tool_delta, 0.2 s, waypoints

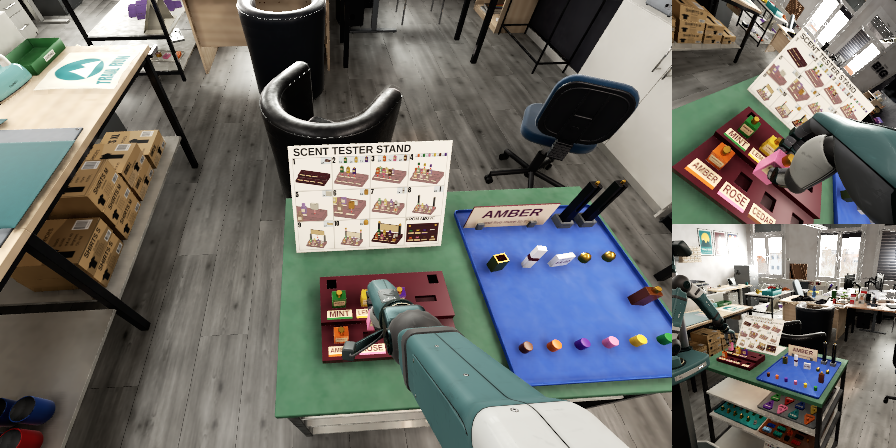R 82 620 239, -1 100 0, -6 0 100, 17, tips 15 31 124, 22 63 125, 4 64 125. Base. Head 87 53. Camera 776, 0 80 61, 100 0 0

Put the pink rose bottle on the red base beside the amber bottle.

R499499500501500500486t501515496i499489497m500494498 B491500499
